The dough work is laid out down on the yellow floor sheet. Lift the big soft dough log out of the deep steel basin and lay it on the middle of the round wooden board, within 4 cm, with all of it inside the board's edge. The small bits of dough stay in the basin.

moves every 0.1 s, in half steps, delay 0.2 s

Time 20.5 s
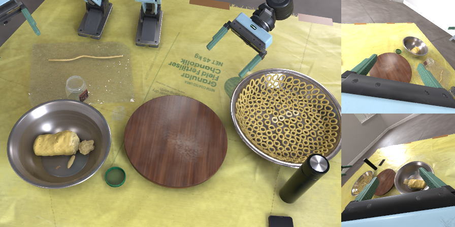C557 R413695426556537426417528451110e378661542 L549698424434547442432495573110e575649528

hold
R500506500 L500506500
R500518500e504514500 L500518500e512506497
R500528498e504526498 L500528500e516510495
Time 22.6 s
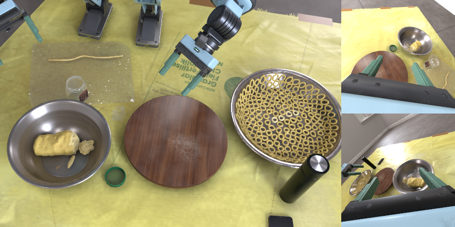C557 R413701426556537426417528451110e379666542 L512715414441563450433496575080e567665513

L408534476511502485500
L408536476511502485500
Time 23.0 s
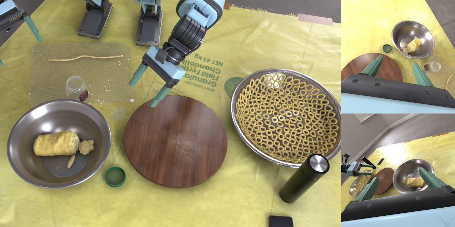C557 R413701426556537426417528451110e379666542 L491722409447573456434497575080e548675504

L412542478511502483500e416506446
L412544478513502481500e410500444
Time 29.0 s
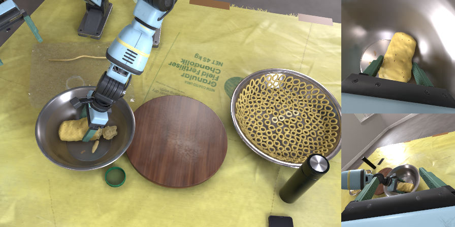C557 R413701426556537426417528451110e379666542 L447776412456588484478507597078e503667458

hold
L500500502500500500497
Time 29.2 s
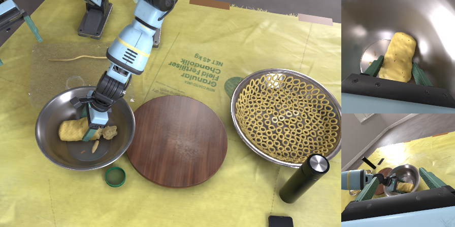C557 R413701426556537426417528451110e379666542 L447776412456588484478507597073e503667458

hold
L500502502500500500497
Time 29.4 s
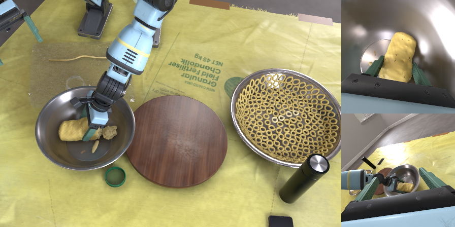C557 R413701426556537426417528451110e379666542 L447776412456588484478507597071e503667458

hold
L500498500
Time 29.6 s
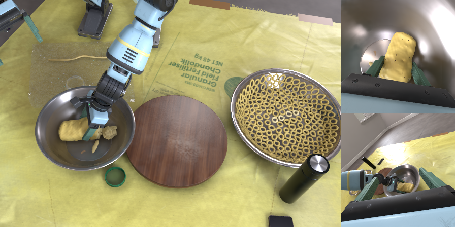C557 R413701426556537426417528451110e379666542 L447776412456588484478507597071e503668458

L498486500
L498474500
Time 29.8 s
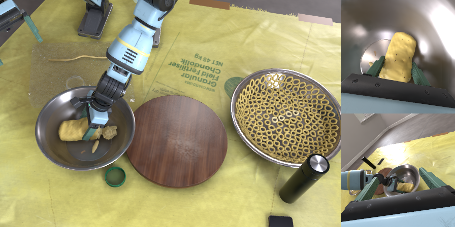C557 R413701426556537426417528451110e379666542 L447776412456588484478507597069e503667458

L500460498500500500497e549526541
L504448498500500500496e553524538
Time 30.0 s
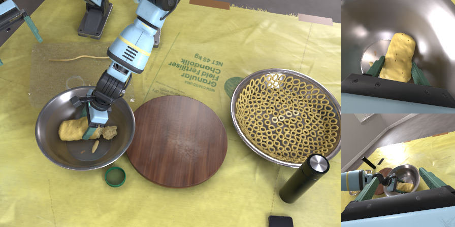C557 R413701426556537426417528451110e379666542 L447774413456589484478507597069e505669461

L508444499e545520537
L508448499
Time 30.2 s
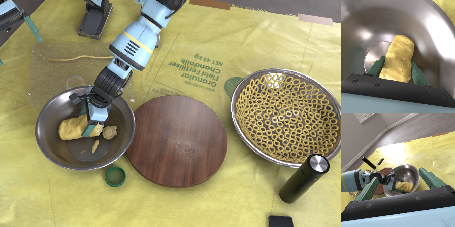C557 R413701426556537426417528451110e379666542 L447770413457589484478507597067e510672465

L504466498
L500486498
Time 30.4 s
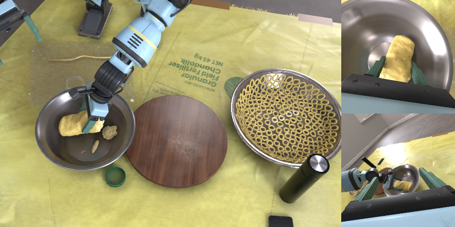C557 R413701426556537426417528451110e379666542 L448765413457589484478507597067e515674469

hold
hold
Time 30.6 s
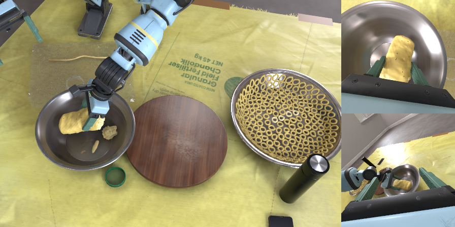C557 R413701426556537426417528451110e379666542 L449761413457589484478507597067e517675472

L500496500
hold
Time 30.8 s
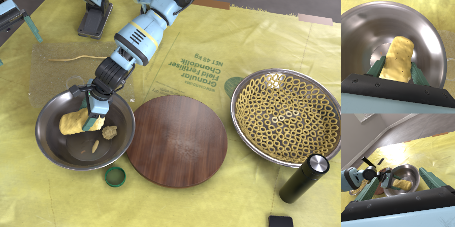C557 R413701426556537426417528451110e379666542 L449761413457589484478507597066e517675472

hold
L504476498500498502497
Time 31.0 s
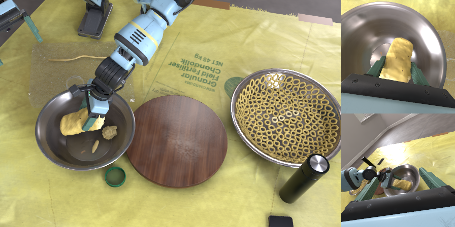C557 R413701426556537426417528451110e379666542 L448761412457589484478507597066e517675472

L510452497500494502496
L518430497500490500500
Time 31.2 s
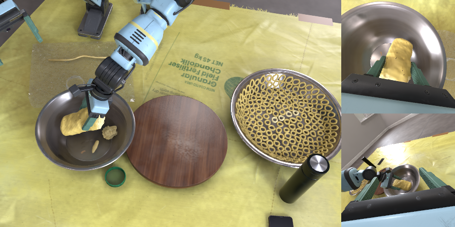C557 R413701426556537426417528451110e379666542 L449760413457589484478507597066e517675472

L528420496500488500500e532510534
L540418493498486500500e540508531
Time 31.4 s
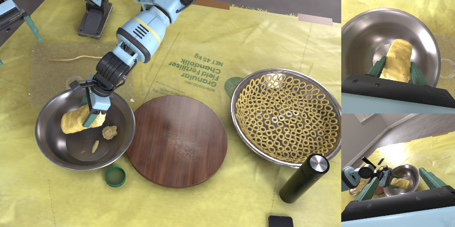C557 R413701426556537426417528451110e379666542 L450754412457589483475506597064e520676474

L554424492498486500500e544504529
L569436489500484500500e548502527
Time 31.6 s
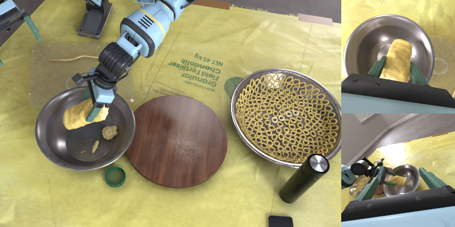C557 R413701426556537426417528451110e379666542 L454745412458589481470507595064e523677478

L585450486500484502500e554500524
L597468485500484502500e562498522
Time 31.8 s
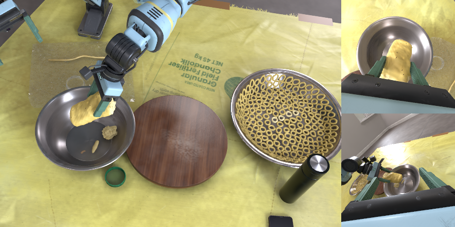C557 R413701426556537426417528451110e379666542 L458739411459589479466507594064e528678482

L603482485500486500500e564494520
L607490484500486500500e561492518
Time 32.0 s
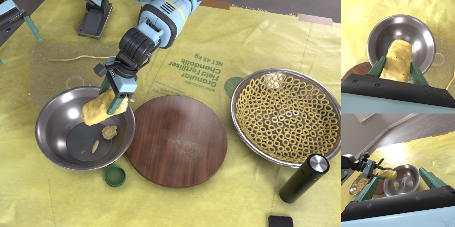C557 R413701426556537426417528451110e379666542 L470733409460588476459507591064e534678485

L607494484498486500500e561488518
L605502485498486500500e557486516
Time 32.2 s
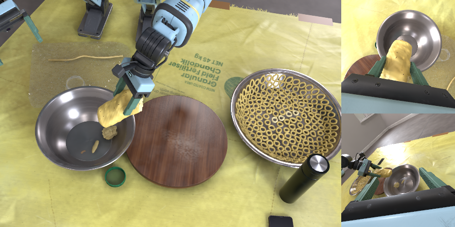C557 R413701426556537426417528451110e379666542 L482731407462589474454507589063e541677487

L601510485500486500497e551486514
L589528488500488500496e541488507
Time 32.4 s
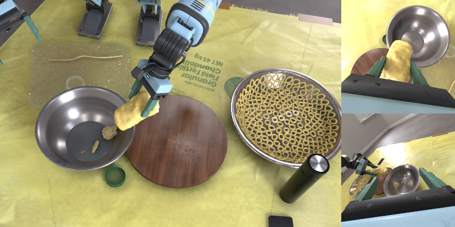C557 R413701426556537426417528451110e379666542 L494731406463589471450507586063e548676489

L574548491500494500508
L556564492500498500508
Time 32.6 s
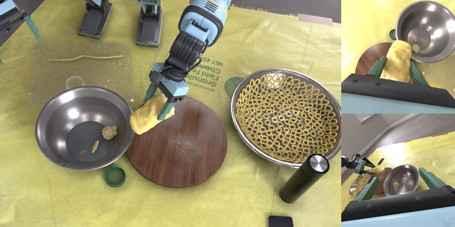C557 R413701426556537426417528451110e379666542 L502732405464588470446507584063e554674490

L542568493
L530558496
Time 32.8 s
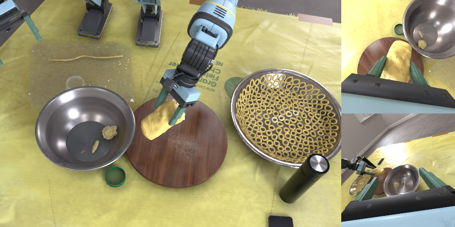C557 R413701426556537426417528451110e379666542 L512739403465589469444507582062e557673490

L520542497
L510522499
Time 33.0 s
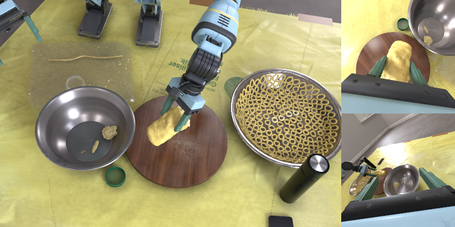C557 R413701426556537426417528451110e379666542 L515746403465589469444506582061e557673489

hold
hold
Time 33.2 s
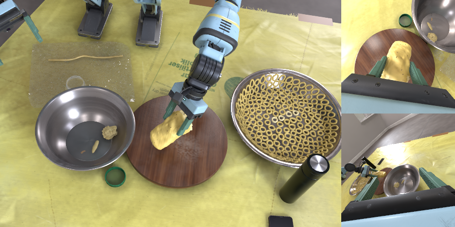C557 R413701426556537426417528451110e379666542 L518751403465589469444507582061e557673488

hold
L508510505
L519522509
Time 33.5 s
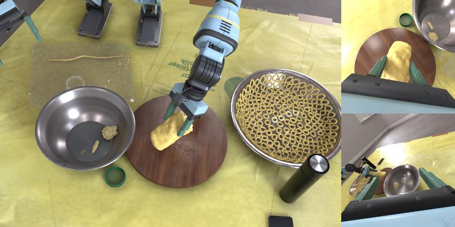C557 R413701426556537426417528451110e379666542 L518752403465589469444507582061e557673487

L525528510
L523528510
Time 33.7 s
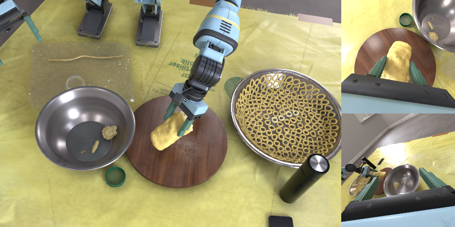C557 R413701426556537426417528451110e379666542 L519753403465589469444507582060e557673487

L519526511
L517522509
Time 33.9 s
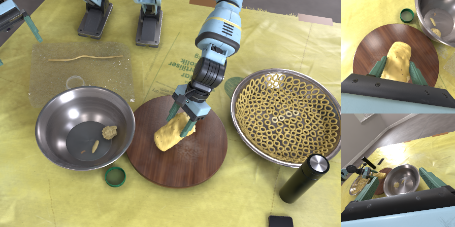C557 R413701426556537426417528451110e379666542 L521756404465589469444507582060e557673487

L513520507e506498496
L510518505e506498494
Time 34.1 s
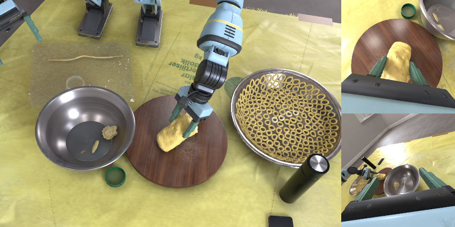C557 R413701426556537426417528451110e379666542 L523759405465589469444507582060e558673487

L506510504
hold
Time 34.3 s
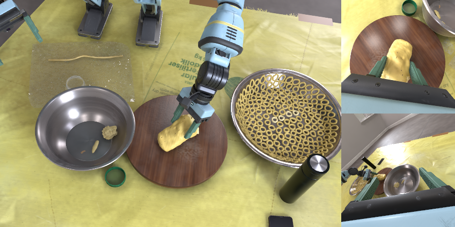C557 R413701426556537426417528451110e379666542 L525761406465589469444507582060e558673487

L500502500
hold
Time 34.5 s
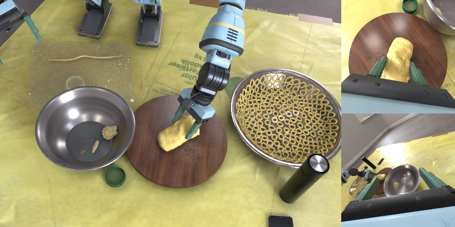C557 R413701426556537426417528451110e379666542 L526763406465588469444507582060e558673486

hold
L500498500
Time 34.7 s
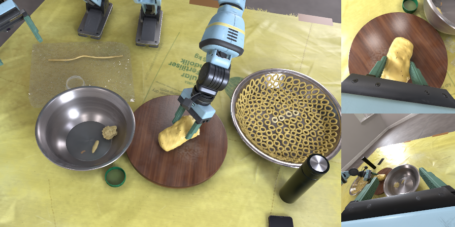C557 R413701426556537426417528451110e379666542 L526763406465588469444507582060e558673486

hold
L500504502
L502514502
L504522502
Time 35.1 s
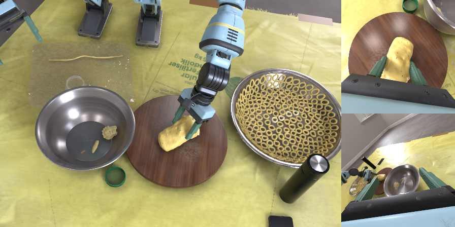C557 R413701426556537426417528451110e379666542 L526763406465588469444507582060e558673486

L504524502
L500518502
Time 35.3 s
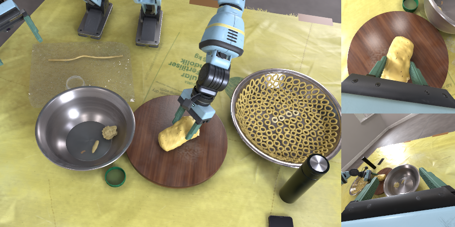C557 R413701426556537426417528451110e379666542 L526764407465588469444507582060e558673486

hold
hold
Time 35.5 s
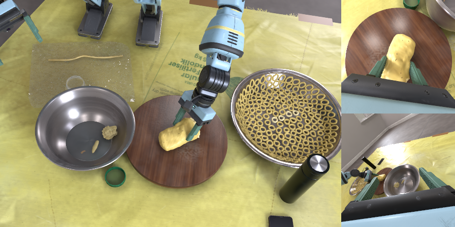C557 R413701426556537426417528451110e379666542 L527767407465588469443507582061e557673485

hold
L498508502500500498530
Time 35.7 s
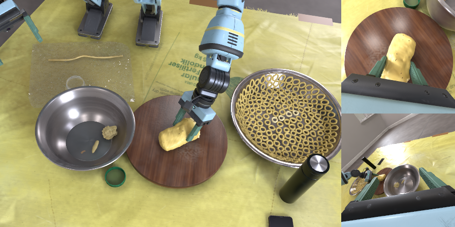C557 R413701426556537426417528451110e379666542 L527767407465588469443507582061e557673485

hold
L498506500502500500500
hold
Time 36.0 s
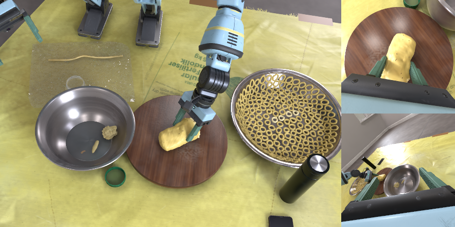C557 R413701426556537426417528451110e379666542 L527768407465588468443507582066e557673485

hold
hold
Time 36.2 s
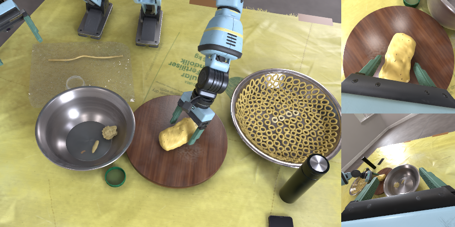C557 R413701426556537426417528451110e379666542 L526768407466588468443507582088e556673484

L502486502
L504458504
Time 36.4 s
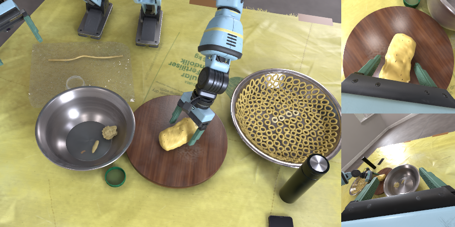C557 R413701426556537426417528451110e379666542 L526768407465589469443507582091e556673484

L499436508
L485426515
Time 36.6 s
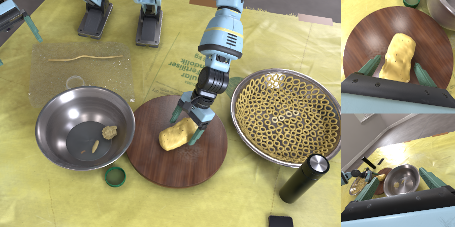C557 R413701426556537426417528451110e379666542 L526767407466589469443507582091e557673485

L462436531502498500500e509496545
L433462547506494500500e481504547
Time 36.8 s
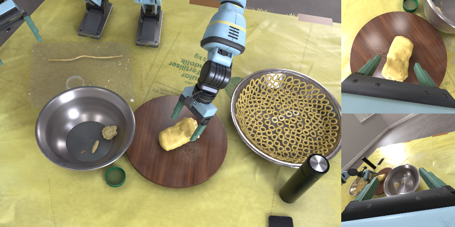C557 R413701426556537426417528451110e379666542 L526760408466589469443507582091e560672489

L412486560508494499500
L408496563506494500500
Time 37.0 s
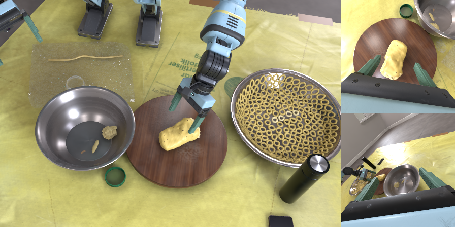C557 R413701426556537426417528451110e379666542 L523753411466589469443507582091e561671494

L408500563506494500500
L406500563508494499500e435508543
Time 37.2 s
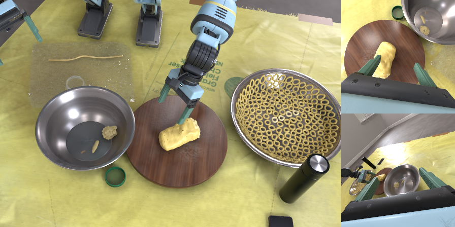C557 R413701426556537426417528451110e379666542 L516751415467590471441505581091e556673500

L411510552508496497500e438506528
L422532536506496498500e439508510
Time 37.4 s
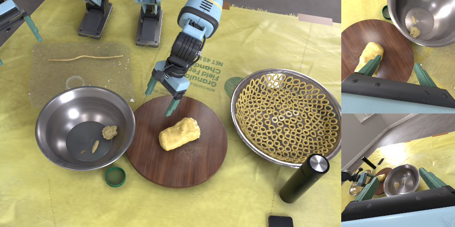C557 R413701426556537426417528451110e379666542 L503751424468591472439503579091e549674506

L441546516
L462550499
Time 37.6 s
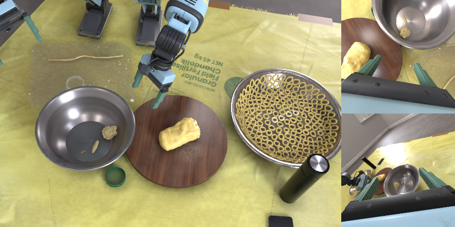C557 R413701426556537426417528451110e379666542 L494751430469592474438501578091e542675509

L479538493
L494516494
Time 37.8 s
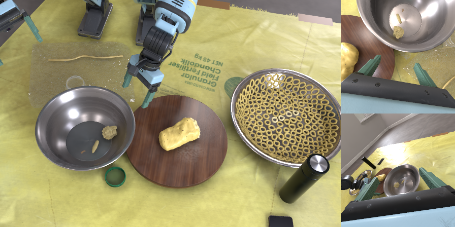C557 R413701426556537426417528451110e379666542 L487756432470592475437500577091e536676508

L500504498
hold
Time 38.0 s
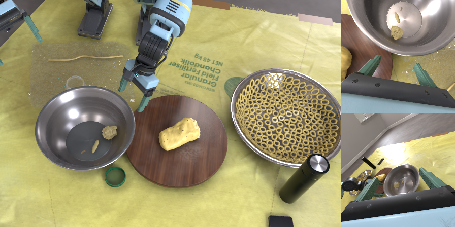C557 R413701426556537426417528451110e379666542 L484761431470592475437500577091e533676506

hold
L489506491
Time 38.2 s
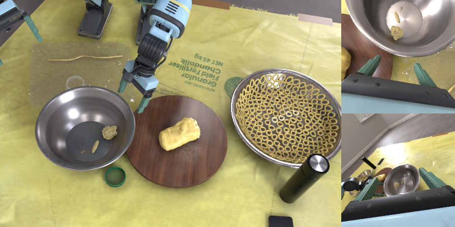C557 R413701426556537426417528451110e379666542 L484761431470592475437500577091e533676505

L477512482
L472510478
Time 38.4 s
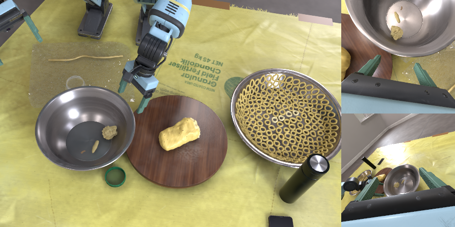C557 R413701426556537426417528451110e379666542 L484762431470592475437500577091e533676505

L475504480
L472500476
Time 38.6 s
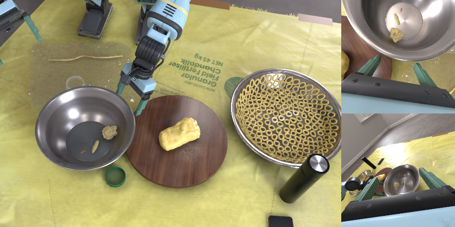C557 R413701426556537426417528451110e379666542 L482762430470592475437500577091e530677503

L466498472e478502469
L462498471e483502461
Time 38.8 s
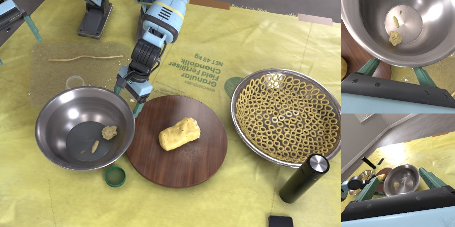C557 R413701426556537426417528451110e379666542 L479764427470592475437500577091e528677500

L460500469e483500457
L460498469e483500457
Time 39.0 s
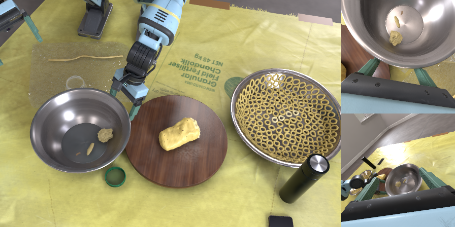C557 R413701426556537426417528451110e379666542 L475763424470592475436500577091e525678497

L462498469e479498457
L466498470e481498459
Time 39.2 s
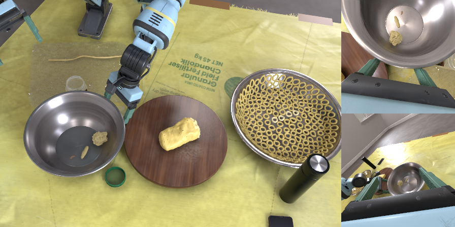C557 R413701426556537426417528451110e379666542 L471764421470592475437500577091e523678493

L470498474e483496463
L481500483e488498479
